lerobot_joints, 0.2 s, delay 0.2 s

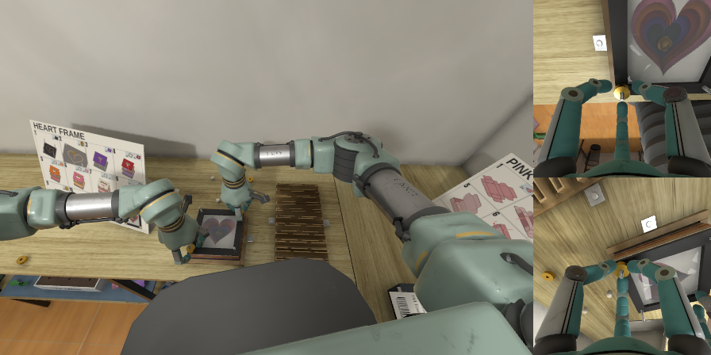R joints 72 11 -92 87 -139 100 110, 478 8 67, 0 0 -100, -44 90 0, 19, tips 0 -18 146, 14 9 146, -15 9 146. L joints 75 39 -103 122 -140 93 -16, 380 160 67, 0 0 -100, 27 -96 0, 34, tips 0 25 146, 22 -13 147, -22 -13 147. Torso joints 386. Base. Camera 103 -12 667, 63 -11 -77, -17 -98 0
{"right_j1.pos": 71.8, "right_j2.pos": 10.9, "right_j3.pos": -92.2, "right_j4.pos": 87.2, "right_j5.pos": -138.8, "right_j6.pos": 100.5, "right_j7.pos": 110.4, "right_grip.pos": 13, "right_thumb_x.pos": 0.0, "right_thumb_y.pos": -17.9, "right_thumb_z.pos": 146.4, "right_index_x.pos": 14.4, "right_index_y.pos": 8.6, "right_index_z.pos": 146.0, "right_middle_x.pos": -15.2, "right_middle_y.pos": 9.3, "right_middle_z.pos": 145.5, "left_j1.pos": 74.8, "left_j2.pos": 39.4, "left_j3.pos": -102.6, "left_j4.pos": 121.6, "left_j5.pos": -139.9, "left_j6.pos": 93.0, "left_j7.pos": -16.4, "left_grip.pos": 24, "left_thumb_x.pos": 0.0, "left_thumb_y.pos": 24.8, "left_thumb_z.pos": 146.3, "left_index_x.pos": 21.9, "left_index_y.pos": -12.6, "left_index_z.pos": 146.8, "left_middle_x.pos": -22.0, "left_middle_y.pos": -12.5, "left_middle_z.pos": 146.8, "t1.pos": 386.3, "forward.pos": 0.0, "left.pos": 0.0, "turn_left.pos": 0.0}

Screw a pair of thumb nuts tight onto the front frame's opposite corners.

{"right_j1.pos": 71.9, "right_j2.pos": 10.9, "right_j3.pos": -92.2, "right_j4.pos": 87.3, "right_j5.pos": -138.8, "right_j6.pos": 100.5, "right_j7.pos": 110.4, "right_grip.pos": 3, "right_thumb_x.pos": 0.0, "right_thumb_y.pos": -6.5, "right_thumb_z.pos": 141.4, "right_index_x.pos": 2.5, "right_index_y.pos": 0.7, "right_index_z.pos": 139.1, "right_middle_x.pos": -4.9, "right_middle_y.pos": 1.8, "right_middle_z.pos": 140.1, "left_j1.pos": 64.9, "left_j2.pos": 40.3, "left_j3.pos": -89.9, "left_j4.pos": 121.6, "left_j5.pos": -147.9, "left_j6.pos": 104.5, "left_j7.pos": 34.1, "left_grip.pos": 24, "left_thumb_x.pos": 0.0, "left_thumb_y.pos": 24.9, "left_thumb_z.pos": 146.3, "left_index_x.pos": 22.1, "left_index_y.pos": -12.8, "left_index_z.pos": 146.9, "left_middle_x.pos": -22.0, "left_middle_y.pos": -12.3, "left_middle_z.pos": 147.1, "t1.pos": 386.4, "forward.pos": 0.2, "left.pos": 0.1, "turn_left.pos": 0.0}
